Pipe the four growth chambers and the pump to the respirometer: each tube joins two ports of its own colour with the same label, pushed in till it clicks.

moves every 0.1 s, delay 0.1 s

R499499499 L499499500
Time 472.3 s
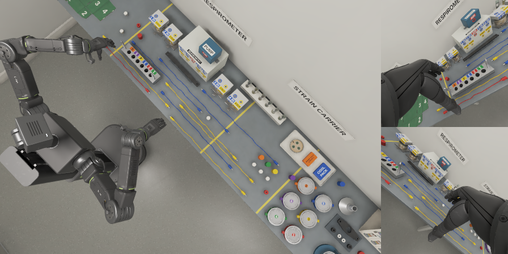C582 R454767287500600500568500573080t513490603i518589604m503590605r489590602l476588586e426735195 L390768385500600500432500427081t513510603i518411604m503410605r489410602l476412586e298730368

R499498499 L499498499
R499494500e500494501 L499494499e501495500
R499488500e500487501 L499488499e501488500
R498480500e500480501 L498481500e501481501
R498473499e500474501 L498474500e501476500
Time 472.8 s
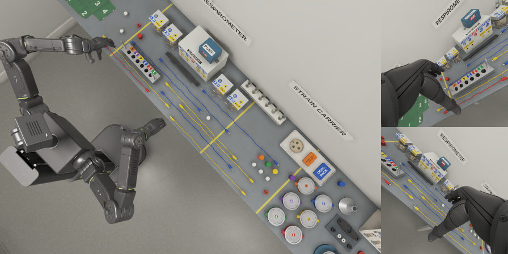C582 R454766287500600500568500573080t513490603i518589604m503590605r489590602l476588586e426734196 L390767385500600500432500427081t513510603i518411604m503410605r489410602l476412586e298728368

R498467499e499471501 L498468500e501472500
R499466499e499469502 L499466499e501471500
R499466500e500469502 L499466499e501470500
R499468500e500469501 L499468499e501470500
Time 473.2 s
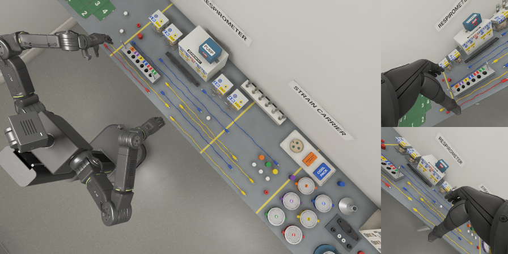C582 R454757287500600500568500573080t513490603i518589604m503590605r489590602l476588586e426725196 L390758386500600500432500427081t513510603i518411604m503410605r489410602l476412586e298720368

R499469500e500470501 L499469500e501470500
R499471499e500471501 L499471500e501471500
R498471499e500471501 L498471500e501472500
R498472499e500472501 L498472499e501472501
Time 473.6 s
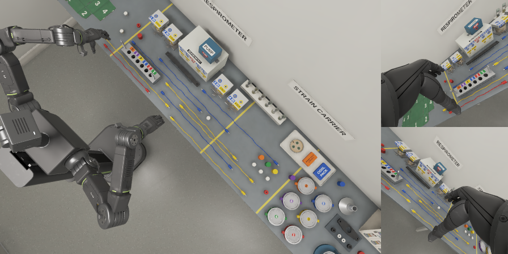C582 R454747287500600500568500573080t513490603i518589604m503590605r489590602l476588586e426716196 L390748385500600500432500427081t513510603i518411604m503410605r489410602l476412586e298711367

R498471500e500471501 L498471499e501472501
R499472500e501471501 L499472499e501472501
R499470500e500470501 L499470500e501471500
R499471499e501471501 L499471500e501471500
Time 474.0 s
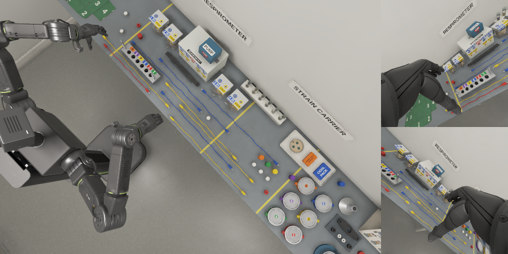C582 R454738287500600500568500573080t513490603i518589604m503590605r489590602l476588586e426707196 L390739385500600500432500427081t513510603i518411604m503410605r489410602l476412586e298702367

R499470499e500471501 L499470500e501471500
R498471499e501471501 L498471499e501472500
R498471499e500471501 L498471499e501472501
R498471500e500471501 L498471499e501472501
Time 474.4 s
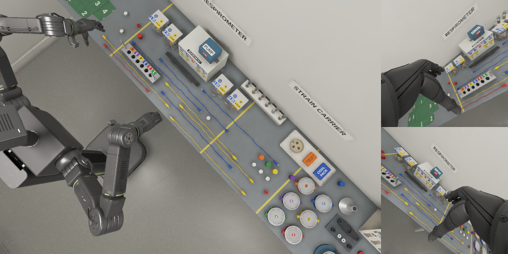C582 R454728287500600500568500573080t513490603i518589604m503590605r489590602l476588586e426696196 L390729385500600500432500427081t513510603i518411604m503410605r489410602l476412586e298691367

R499472500e501471501 L499472500e501472501
R499473500e501471501 L499473500e501472501
R499476499e502473500 L499477500e501472501
R498482499e501478500 L498482499e500478501
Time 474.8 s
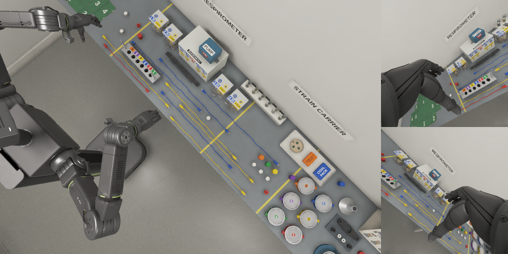C582 R454721287500600500568500573080t513490603i518589604m503590605r489590602l476588586e426689196 L390722385500600500432500427081t513510603i518411604m503410605r489410602l476412586e298684368

R498489499 L498489499
hold
hold
hold
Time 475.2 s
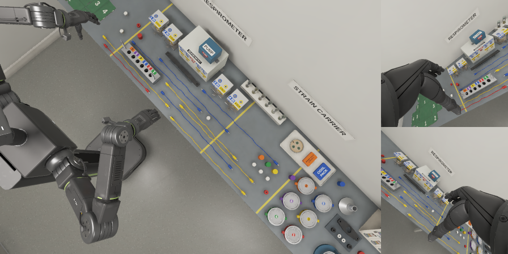C582 R454717287500600500568500573080t513490603i518589604m503590605r489590602l476588586e426684195 L390717385500600500432500427081t513510603i518411604m503410605r489410602l476412586e298679368

hold
hold
Li499500500m500510501r500506501l500501500
Li497500500m500537490r500528499l501515506
Li496500500m501549469r501552479l504541500
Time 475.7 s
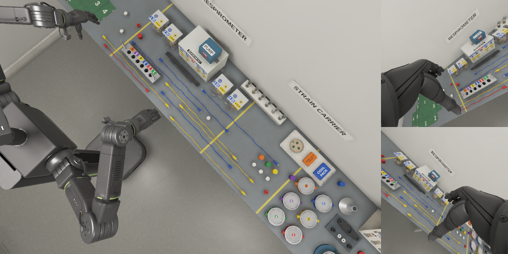C582 R454716287500600500568500573080t513490603i518589604m503590605r489590602l476588586e426684195 L390717385500600500432500427081t513510603i517411604m503418606r489414603l477414586e298679368

Li496500500m502536462r502547457l506552478
Lm501515472r500525460l504536462
Lr501504476
Lm500502494l500500485
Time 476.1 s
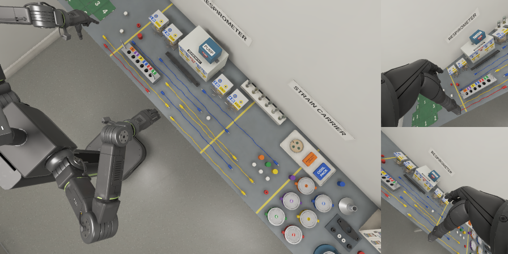C582 R454716287500600500568500573080t513490603i518589604m503590605r489590602l476588586e426684195 L390717385500600500432500427061t513510603i513412604m505462567r491467561l482468561e298679368

Lr500499497l501500496
Lr500500498
Ri498500500m500490501r500495501l500499500 Lm500500499l501500498
Ri497500500m500463490r500472498l501485506
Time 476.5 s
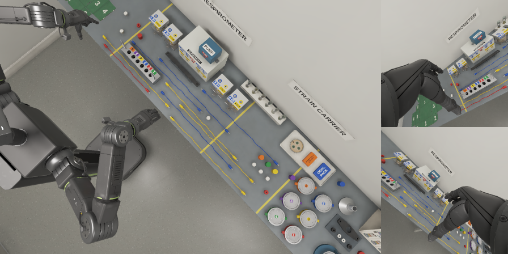C582 R454716287500600500568500573080t513490603i518589604m503589605r489590602l476588586e426684195 L390717385500600500432500427060t513511603i513412604m505464563r491466556l482468553e298679368

Ri496500500m501451469r501448478l504459500
Ri497500500m502464462r502454460l506448478 Ll500500499
Rm501484472r500476459l504464462
Rm501496488r501494478l502487468 Ll500500499
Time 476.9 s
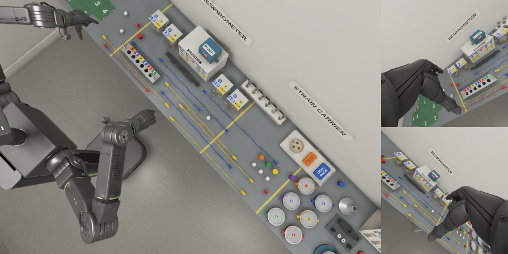C582 R454716287500600500568500573061t513490603i513589604m505539572r491535572l482537576e426684195 L390717385500600500432500427060t513511603i513412604m505464563r492466556l482467551e298679368

Rm500498494l500500485
Rm500500496r501500498l500501494
R499499500501500500500r500500498
R499501503504501503500r500501497
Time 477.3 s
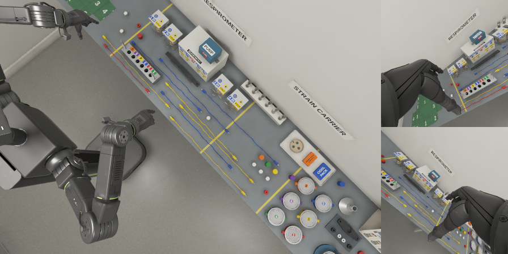C582 R454716287500600500568500573060t513489603i513589604m505536563r492533558l482533551e426684195 L390717385500600500432500427060t513511603i513412604m505464563r492466556l482467550e298679368

R498505508511504509500
R497509516521507517500
R496511524531511527500e515531490
R495511530541516539500e518544487
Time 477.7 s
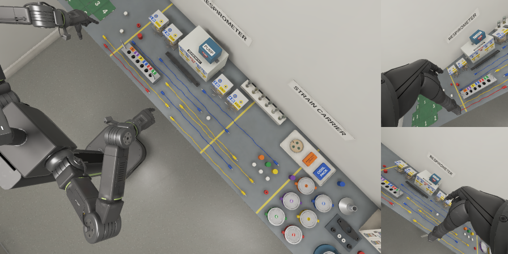C582 R453718290490599513571498570060t513489603i513589604m505537563r492534556l482533551e428687195 L390717386500600500432500427060t513511603i513412604m505464563r492466556l482467550e298679368

R496507535550520551500e520557486
R499501536557524564500e521571486
R505493533562526577500e520584490
R514488524566525590500
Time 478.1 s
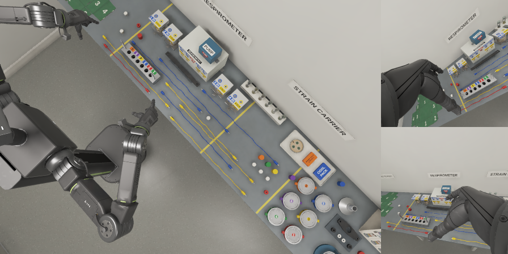C582 R451719303453561563584508554060t513489603i513589604m505537563r492534556l482533551e433702190 L390717385500600500432500427060t513511603i513412604m505464563r492466556l482467550e298679368

R527488512569523602500e508603498
R540496498572520610500
R551513485574516616500e490613514
R554538475576512618500e481611523
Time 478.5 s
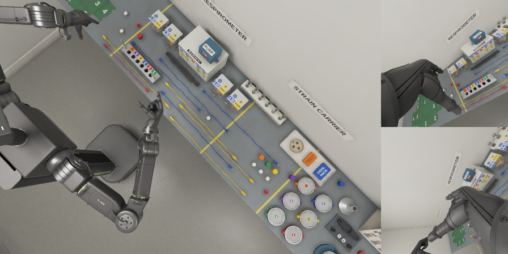C582 R460712308466450580562552559060t513489603i513589604m505537563r492534556l482533551e437732189 L391717385500600500432500427060t513511603i513412604m505464563r492466556l482467550e298679368

R549564470578508616500e471606531
R536587471580507610500e463599537
R518605477579509603500e457590543
R500617484576512595500e453579546
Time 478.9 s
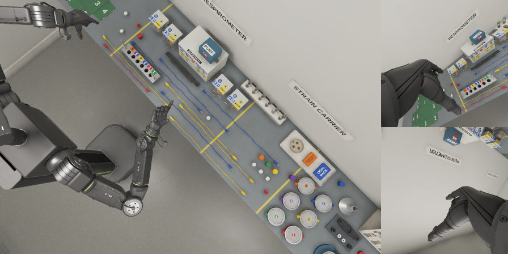C582 R479730297565426516509529595060t513489603i513589604m505537563r492534556l482533551e430765196 L390717385500600500432500427060t513511603i513412604m505464563r492466556l482467550e298679368

R487621490570516585500e451567546
R478617493562520573500e451554542
R472606496552522562500e454543537
R470589498541522550500e460532532
